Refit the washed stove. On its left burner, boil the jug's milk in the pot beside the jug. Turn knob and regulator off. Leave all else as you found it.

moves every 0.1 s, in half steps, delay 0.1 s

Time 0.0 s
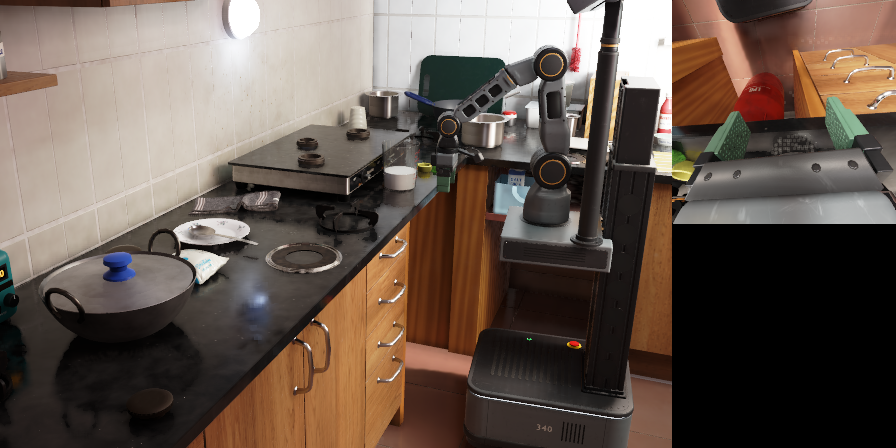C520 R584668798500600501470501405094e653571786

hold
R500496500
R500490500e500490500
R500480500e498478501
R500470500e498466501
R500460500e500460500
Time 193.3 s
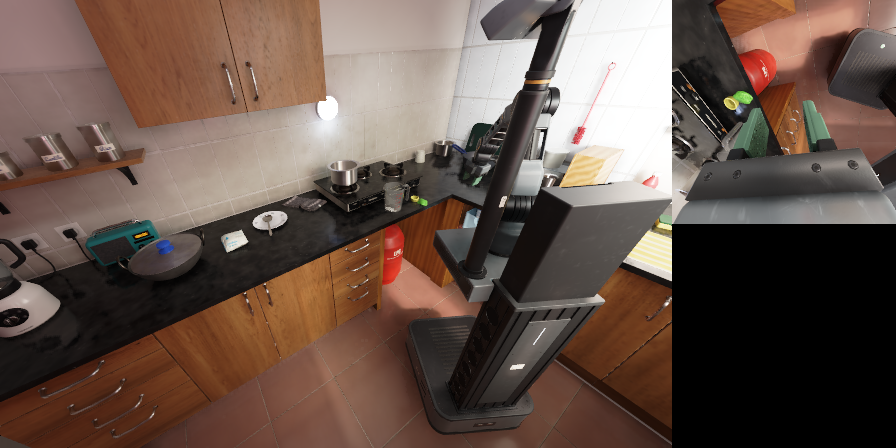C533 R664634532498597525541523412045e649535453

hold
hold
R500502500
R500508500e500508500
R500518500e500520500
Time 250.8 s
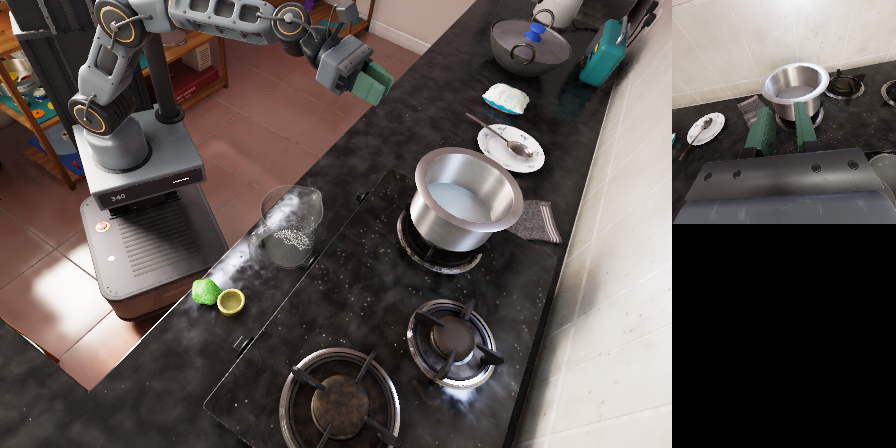C554 R536603397583516446446500416026e415610448

hold
hold
hold
hold
hold
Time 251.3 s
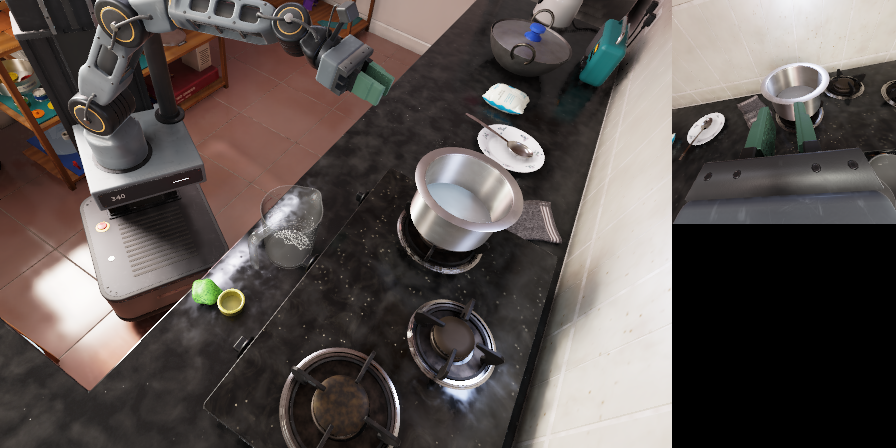C554 R536603397583516446446500416026e415610448

hold
hold
hold
hold
hold
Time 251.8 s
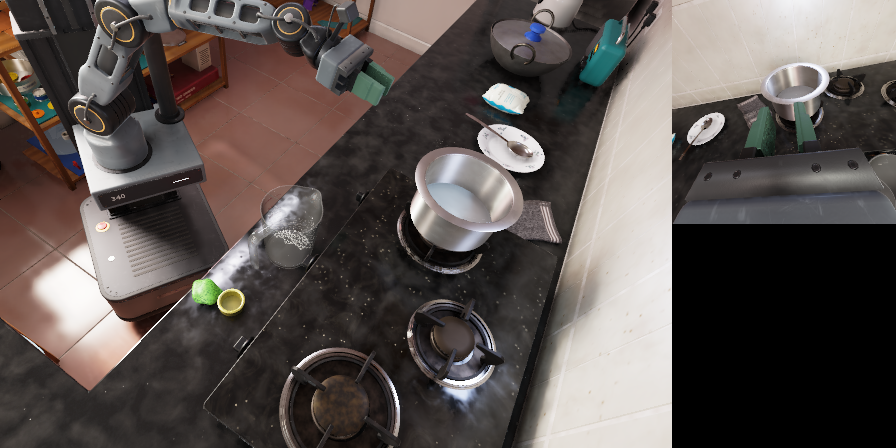C554 R536603397583516446446500416026e415610448

hold
hold
hold
hold
hold
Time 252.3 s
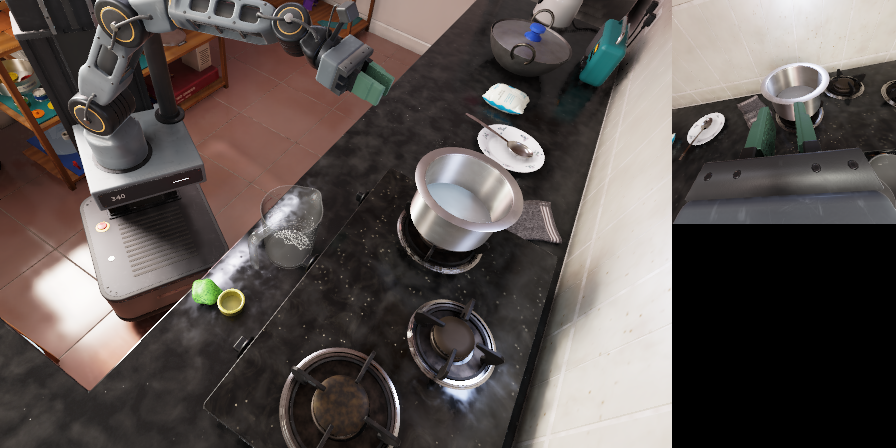C554 R536603397583516446446500416026e415610448

hold
hold
hold
hold
hold
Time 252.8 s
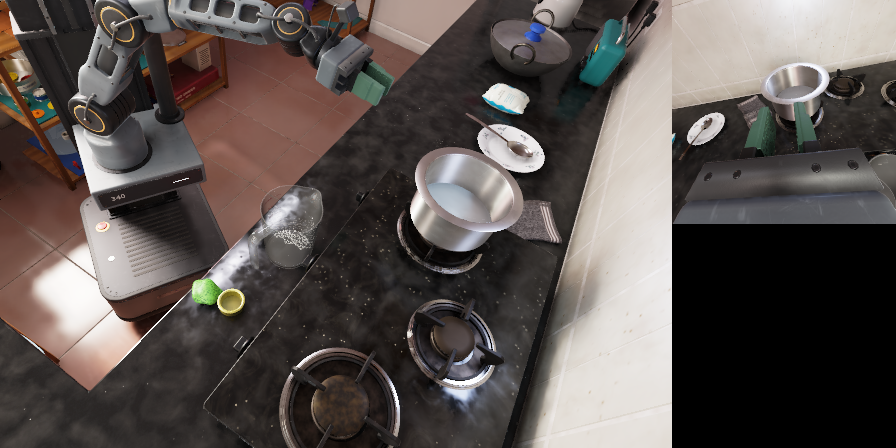C554 R536603397583516446446500416026e415610448

hold
hold
hold
hold
hold
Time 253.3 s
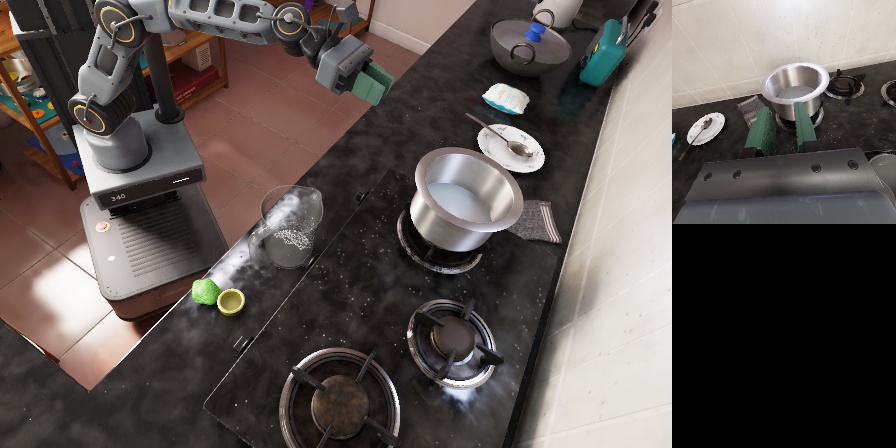C554 R536603397583516446446500416026e415610448

hold
hold
hold
hold
hold
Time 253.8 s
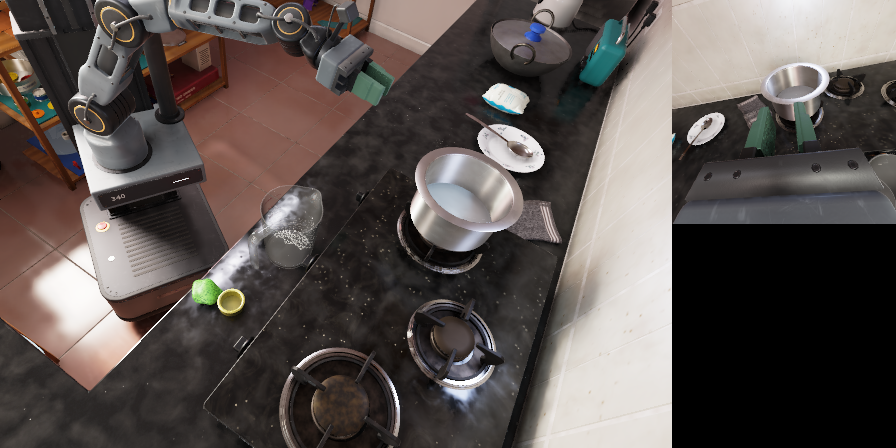C554 R536603397583516446446500416026e415610448

hold
hold
hold
hold
hold
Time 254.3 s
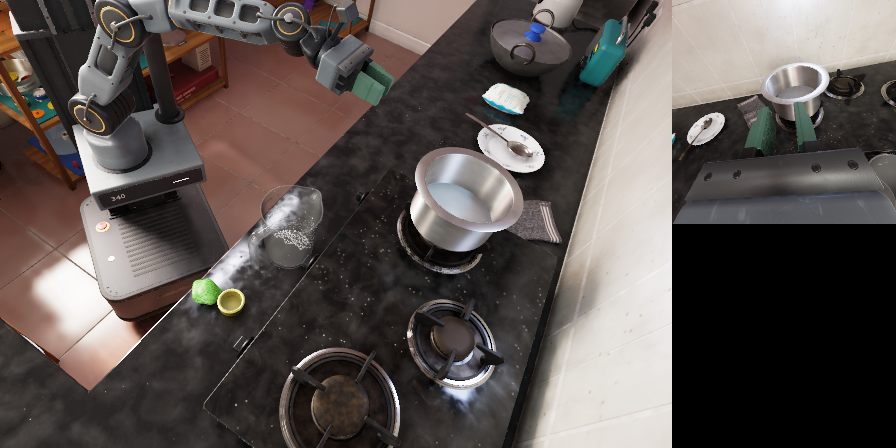C554 R536603397583516446446500416026e415610448

hold
hold
hold
hold
hold
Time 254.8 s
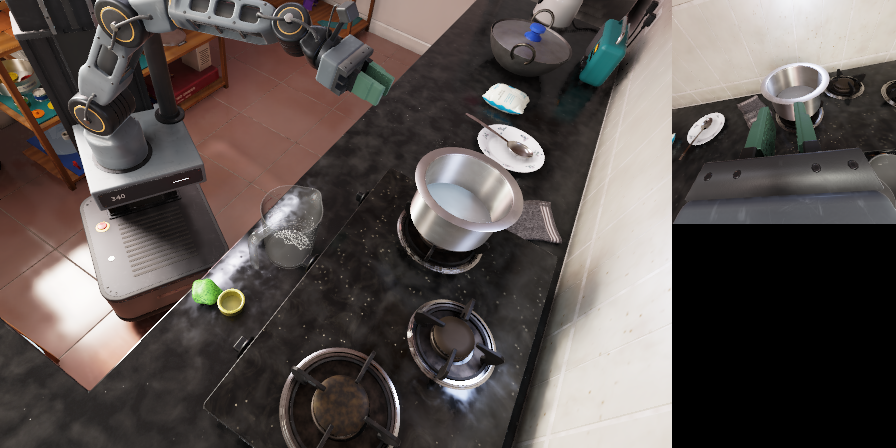C554 R536603397583516446446500416026e415610448

hold
hold
hold
hold
hold
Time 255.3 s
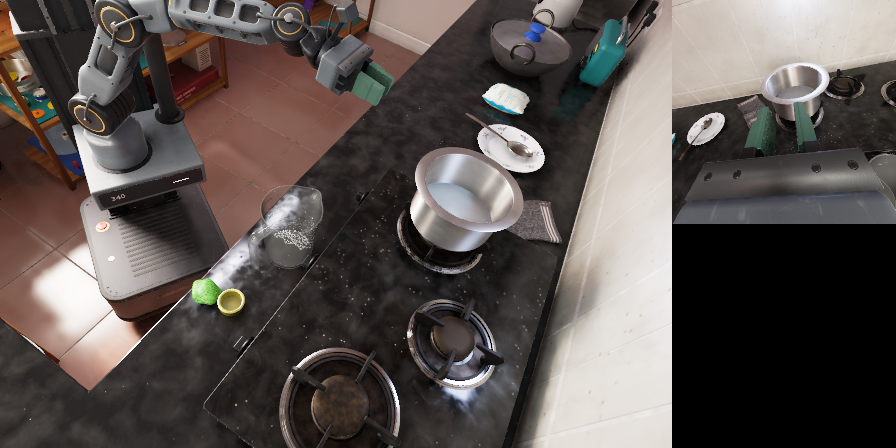C554 R536603397583516446446500416026e415610448

hold
hold
hold
hold
hold
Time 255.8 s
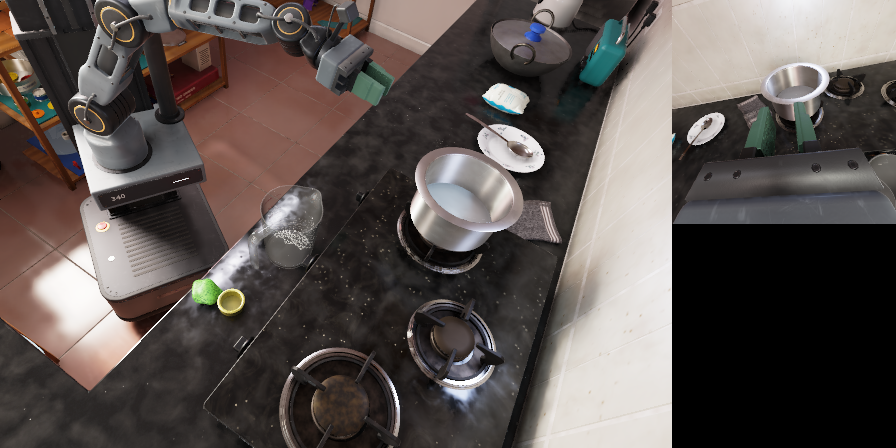C554 R536603397583516446446500416026e415610448

hold
hold
hold
hold
hold
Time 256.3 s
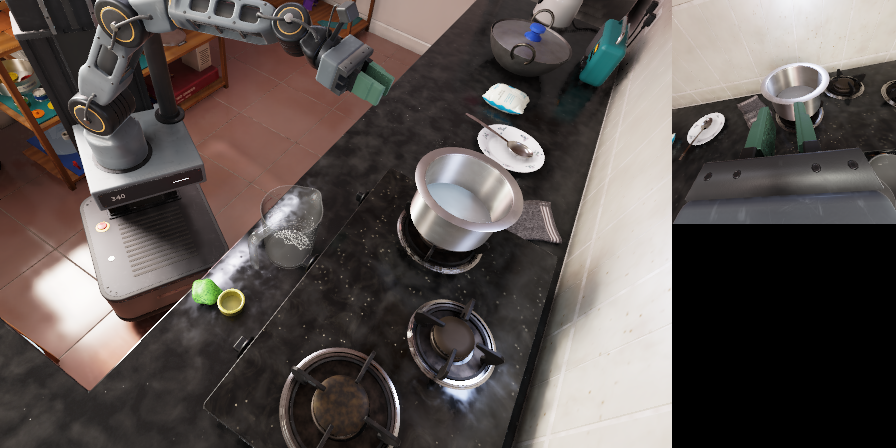C554 R536603397583516446446500416026e415610448

hold
hold
hold
hold
hold
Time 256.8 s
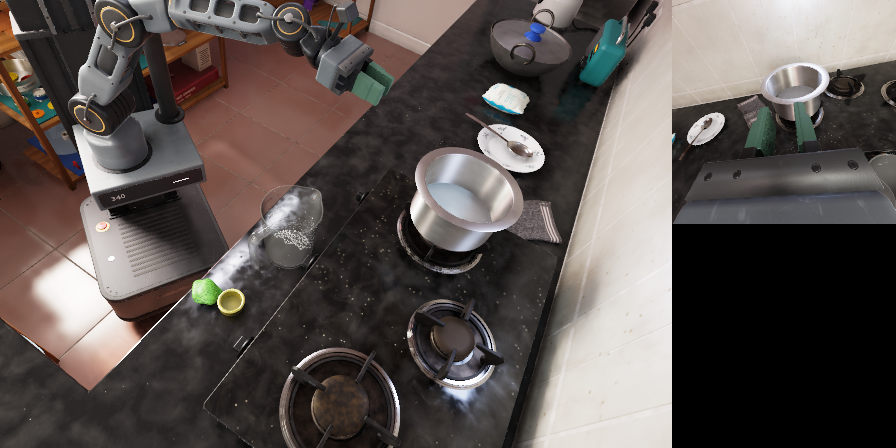C554 R536603397583516446446500416026e415610448

hold
hold
hold
hold
hold
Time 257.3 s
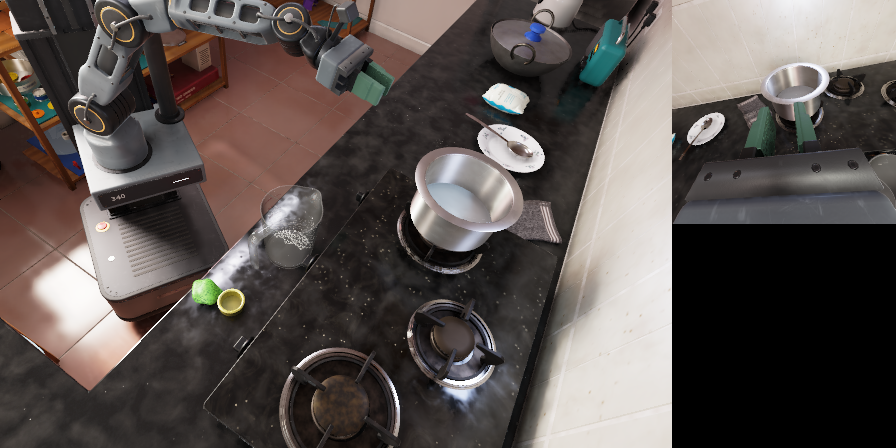C554 R536603397583516446446500416026e415610448

hold
hold
hold
hold
hold
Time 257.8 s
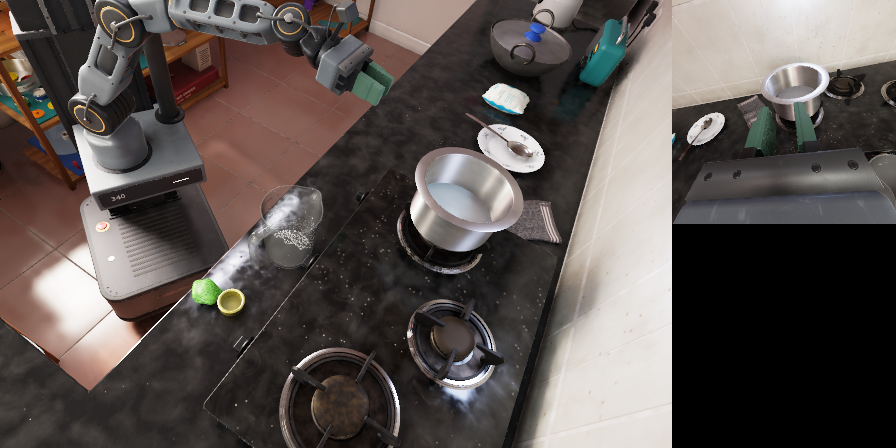C554 R536603397583516446446500416026e415610448

hold
hold
hold
hold
hold
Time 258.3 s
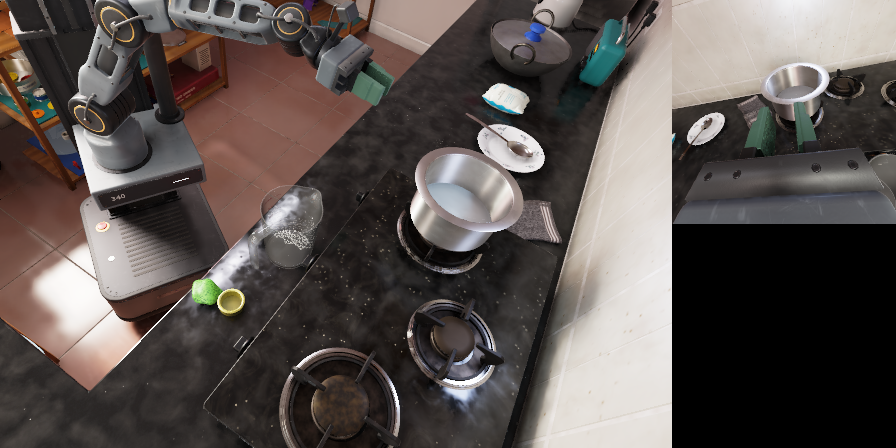C554 R536603397583516446446500416026e415610448

hold
hold
hold
hold
hold
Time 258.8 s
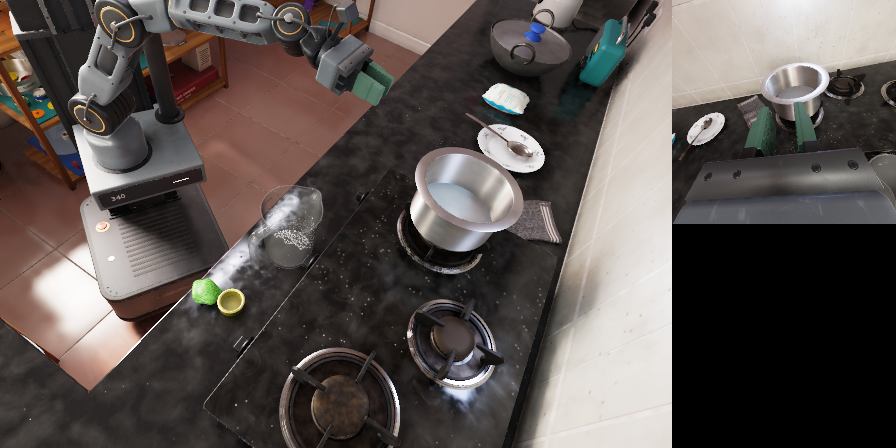C554 R536603397583516446446500416026e415610448

hold
hold
hold
hold
hold
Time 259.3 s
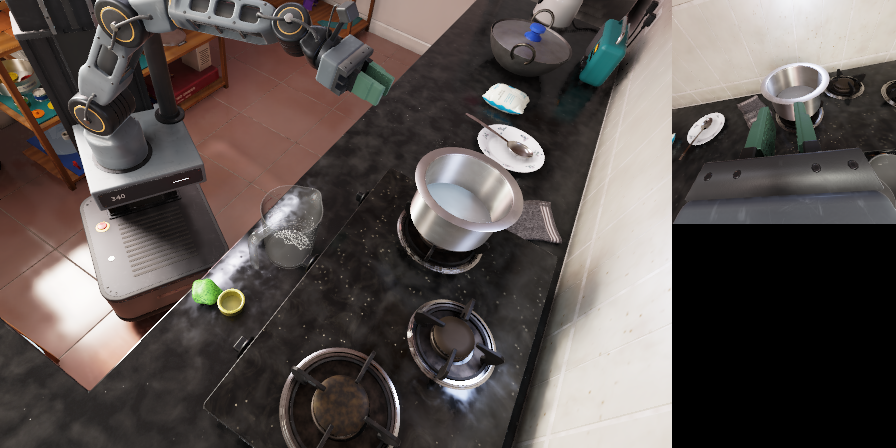C554 R536603397583516446446500416026e415610448

hold
hold
hold
hold
hold
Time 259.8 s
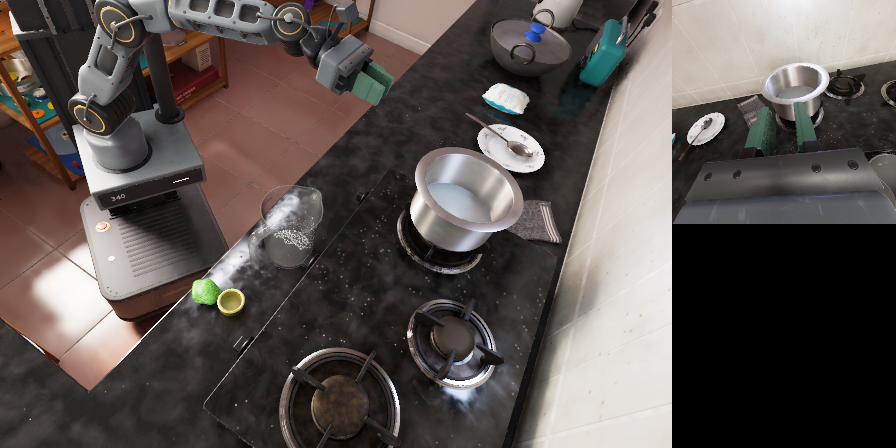C554 R536603397583516446446500416026e415610448

hold
hold
hold
hold
hold
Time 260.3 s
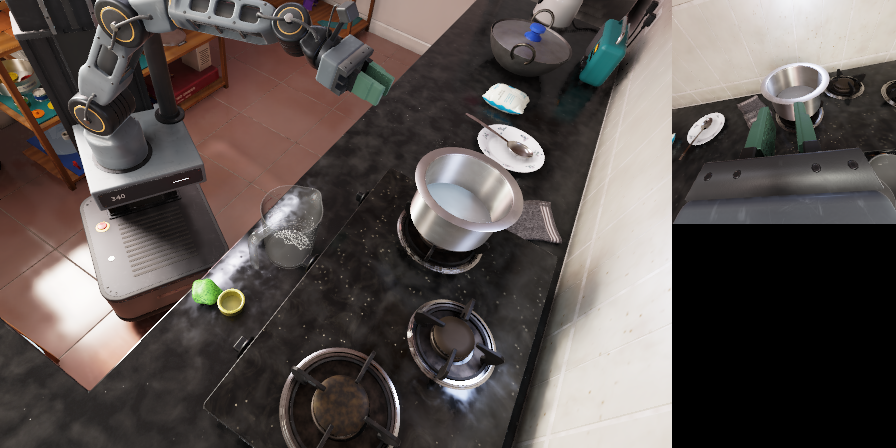C554 R536603397583516446446500416026e415610448

hold
hold
hold
hold
hold
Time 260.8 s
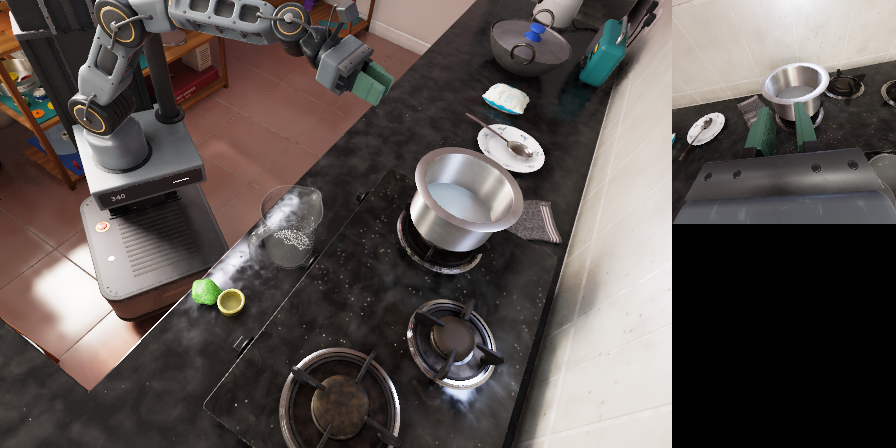C554 R536603397583516446446500416026e415610448

hold
hold
hold
hold
hold
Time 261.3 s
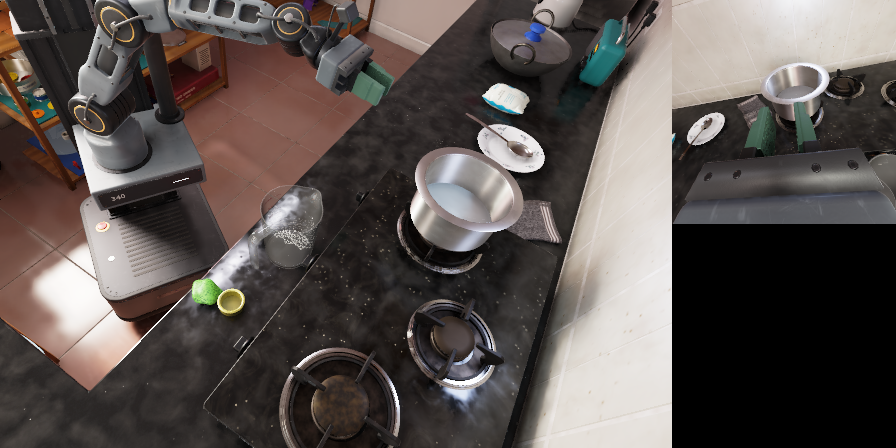C554 R536603397583516446446500416026e415610448

hold
hold
hold
hold
hold
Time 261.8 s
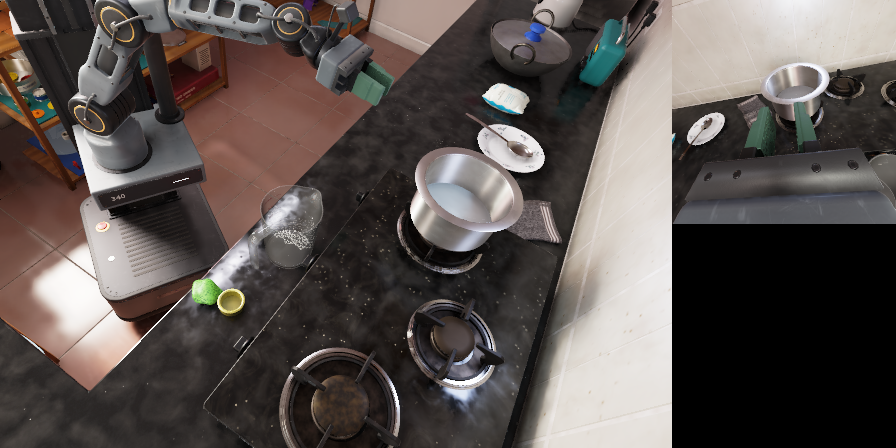C554 R536603397583516446446500416026e415610448

hold
hold
hold
hold
hold
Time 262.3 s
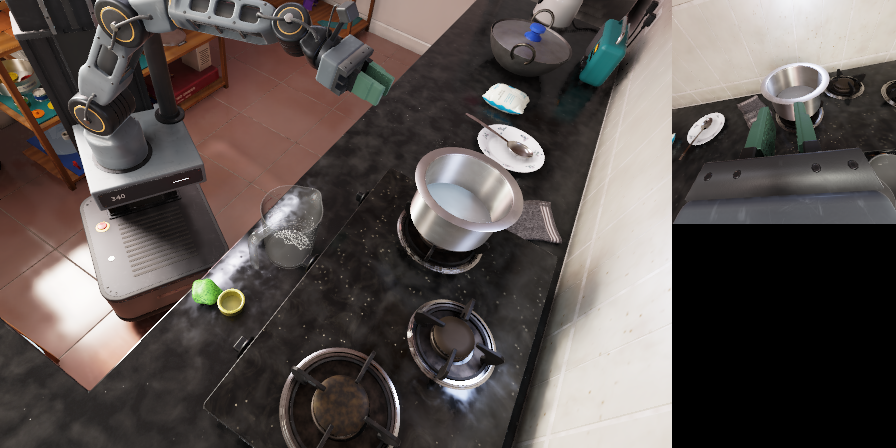C554 R536603397583516446446500416026e415610448

hold
hold
hold
hold
hold
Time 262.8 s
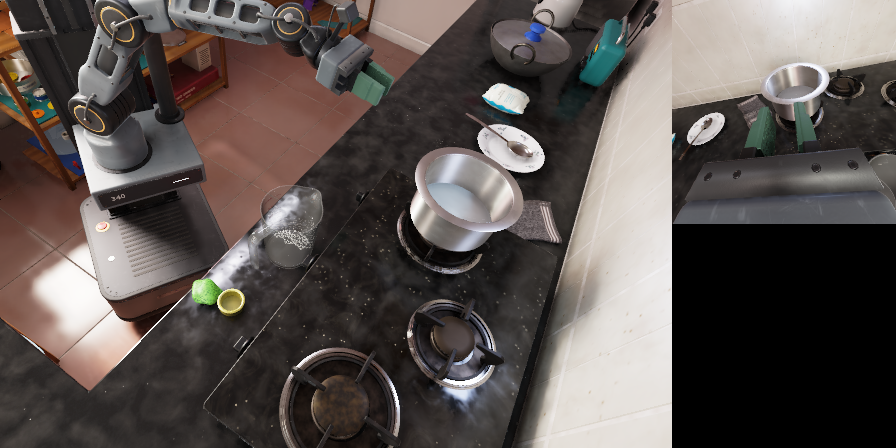C554 R536603397583516446446500416026e415610448

hold
hold
hold
hold
hold
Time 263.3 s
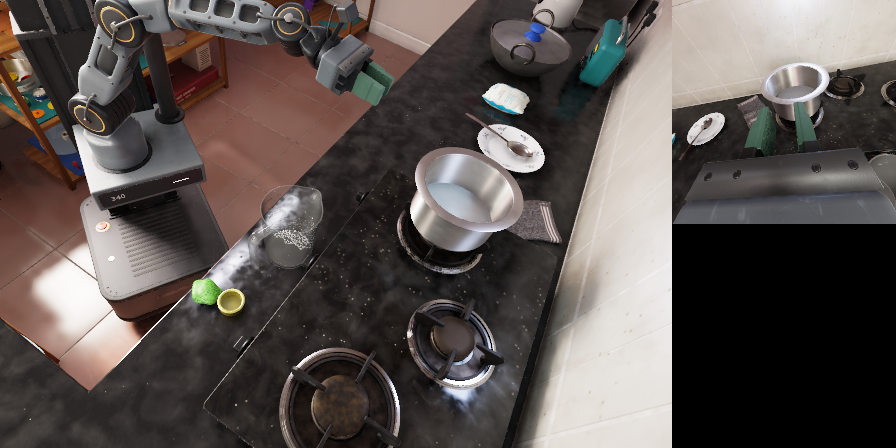C554 R536603397583516446446500416026e415610448

hold
hold
hold
hold
hold
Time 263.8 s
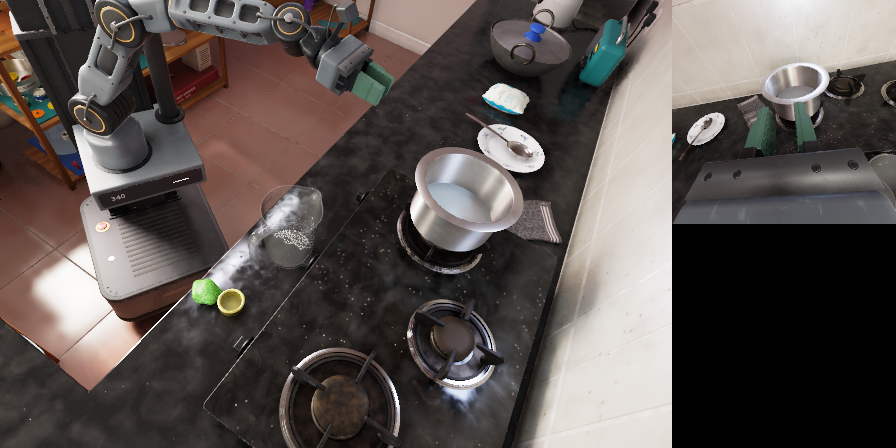C554 R536603397583516446446500416026e415610448

hold
hold
hold
hold
hold
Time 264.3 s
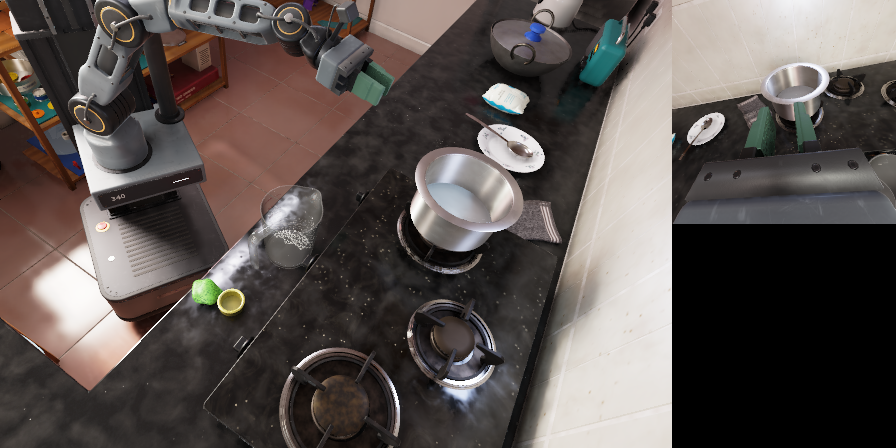C554 R536603397583516446446500416026e415610448

hold
hold
hold
hold
hold
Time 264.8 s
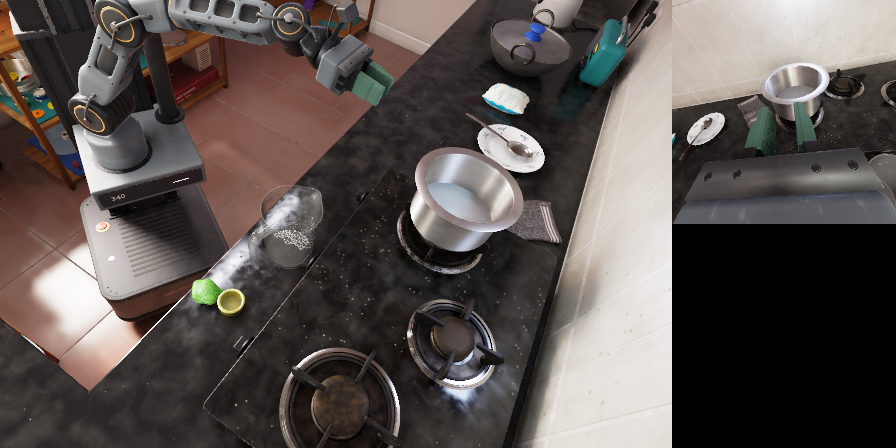C554 R536603397583516446446500416026e415610448

hold
hold
hold
hold
hold
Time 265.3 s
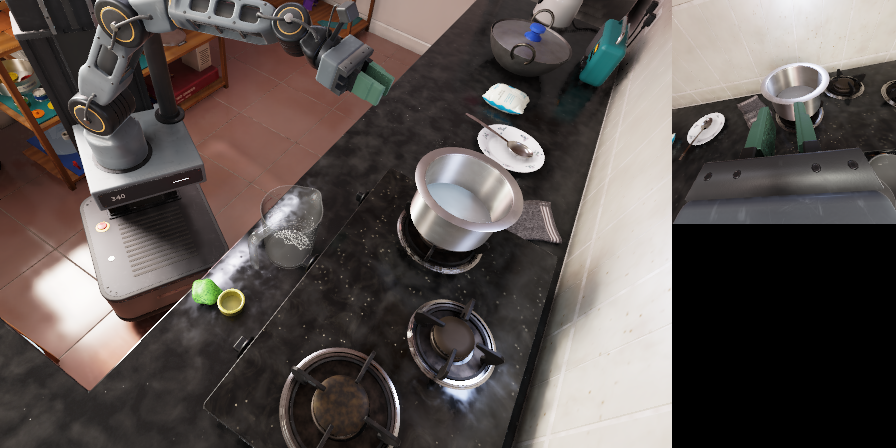C554 R536603397583516446446500416026e415610448

hold
hold
hold
hold
hold
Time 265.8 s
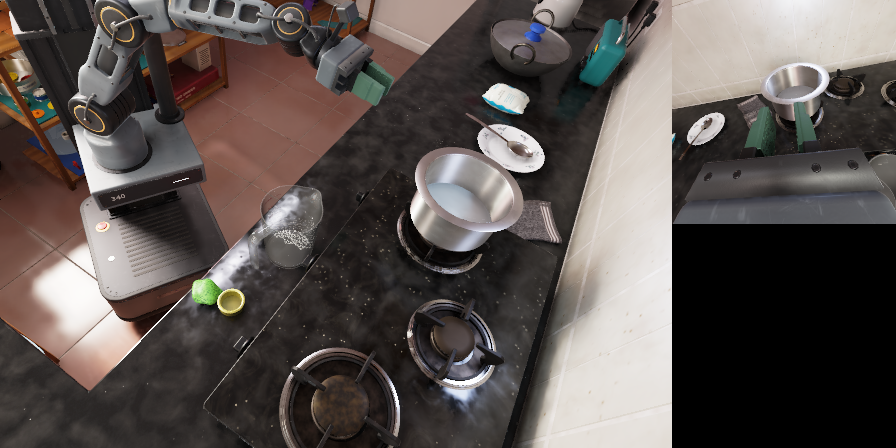C554 R536603397583516446446500416026e415610448

hold
hold
hold
hold
hold
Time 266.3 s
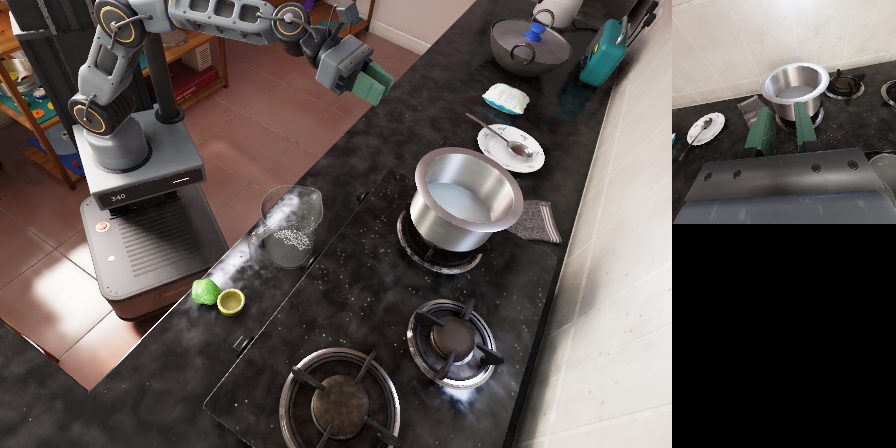C554 R536603397583516446446500416026e415610448

hold
hold
hold
hold
hold
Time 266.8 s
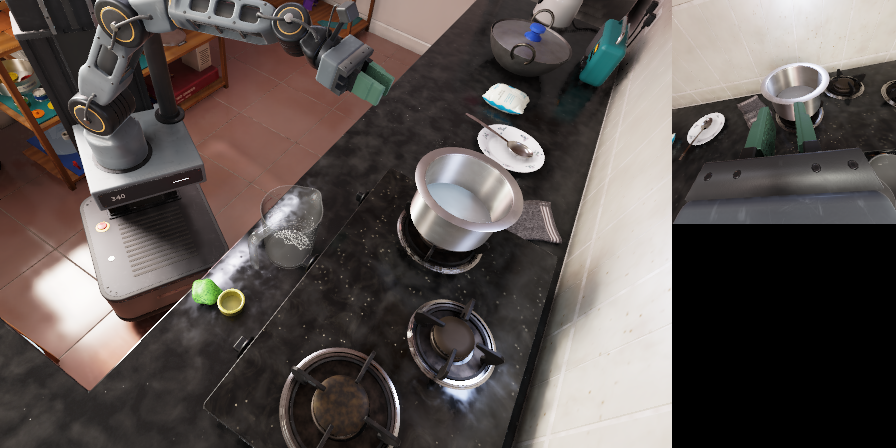C554 R536603397583516446446500416026e415610448

hold
hold
hold
hold
hold
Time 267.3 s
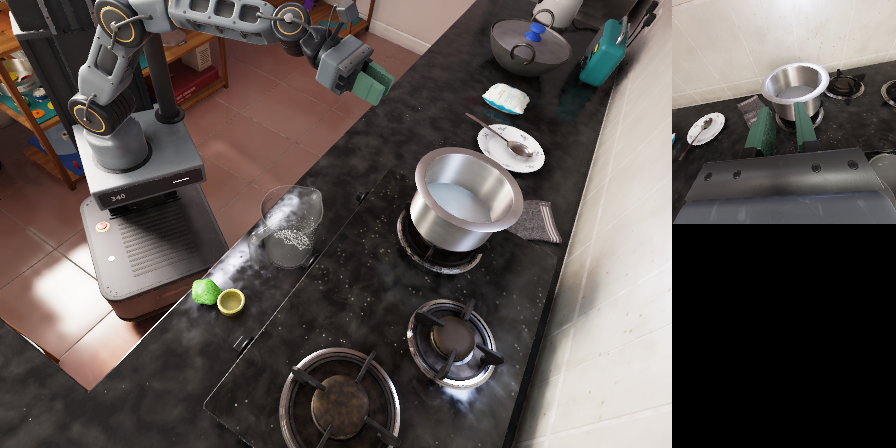C554 R536603397583516446446500416026e415610448

hold
hold
hold
hold
hold
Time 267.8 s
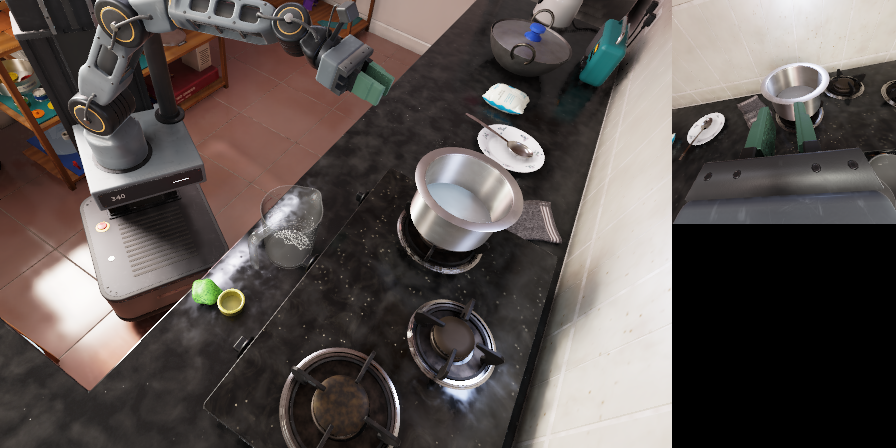C554 R536603397583516446446500416026e415610448

hold
hold
hold
hold
hold
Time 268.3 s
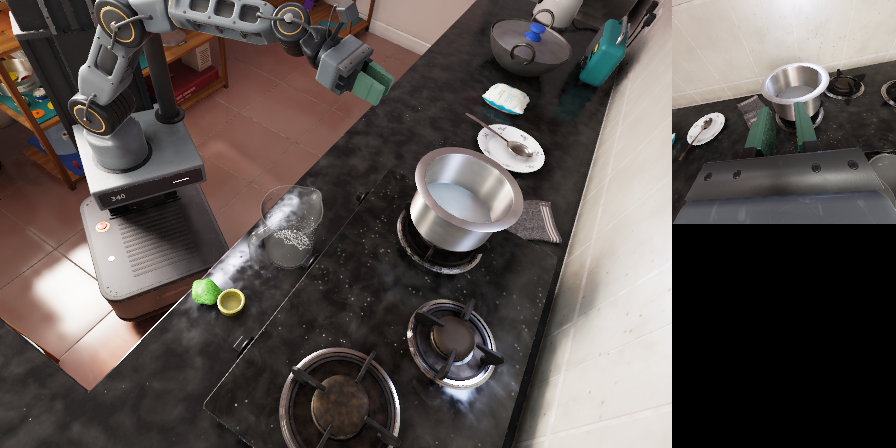C554 R536603397583516446446500416026e415610448

hold
hold
hold
hold
hold
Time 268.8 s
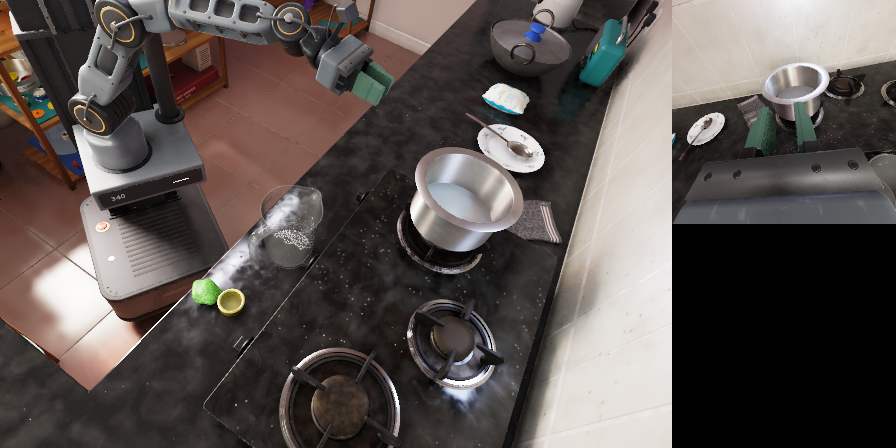C554 R536603397583516446446500416026e415610448

hold
hold
hold
hold
hold
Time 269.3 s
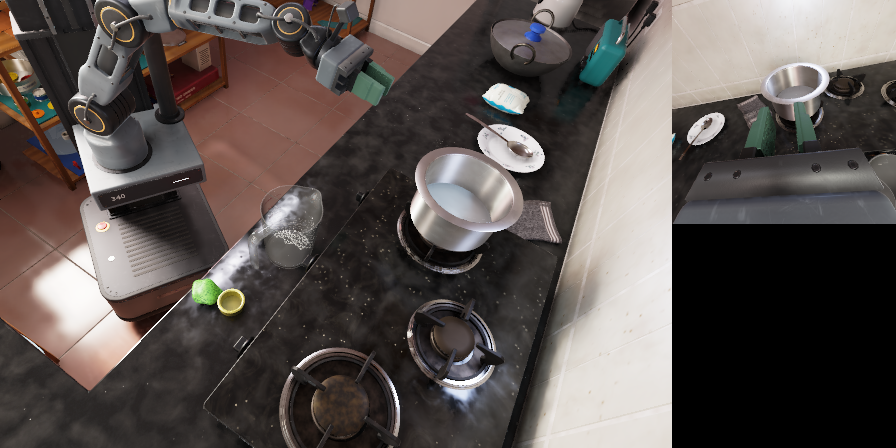C554 R536603397583516446446500416026e415610448

hold
hold
hold
hold
hold
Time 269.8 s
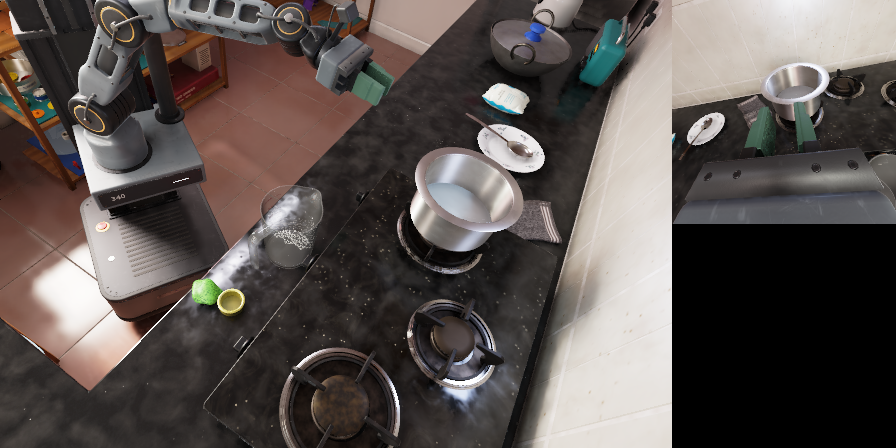C554 R536603397583516446446500416026e415610448

hold
hold
hold
hold
hold
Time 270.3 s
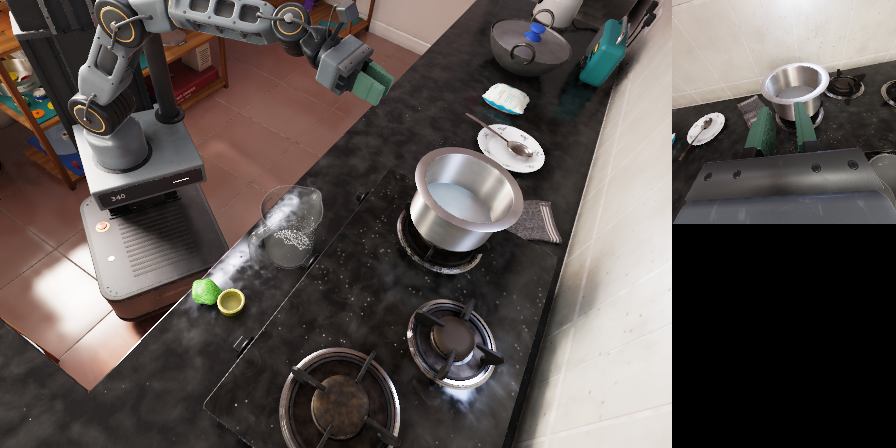C554 R536603397583516446446500416026e415610448

hold
hold
hold
hold
hold
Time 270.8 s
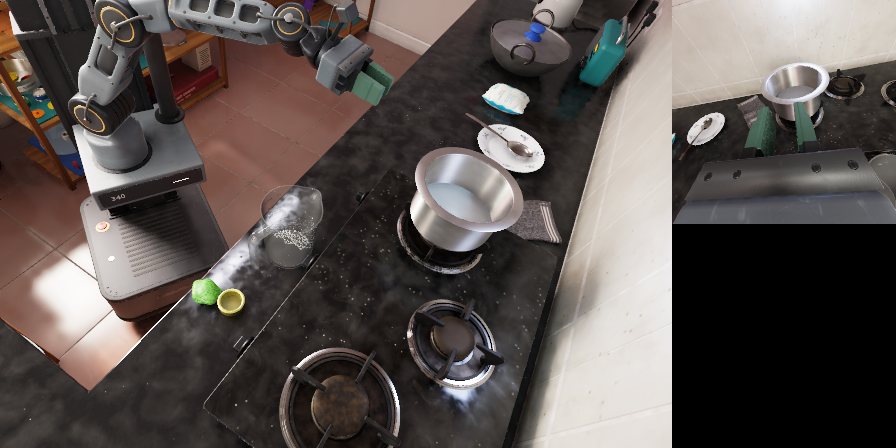C554 R536603397583516446446500416026e415610448

hold
hold
hold
hold
hold
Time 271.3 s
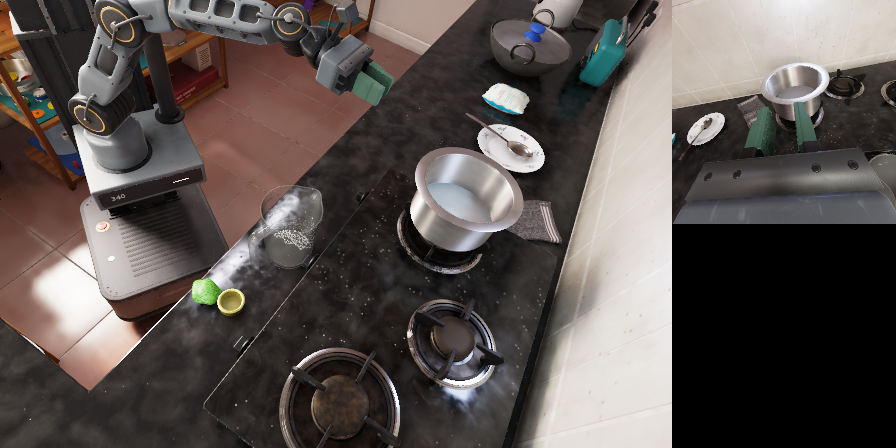C554 R536603397583516446446500416026e415610448

hold
hold
hold
hold
hold
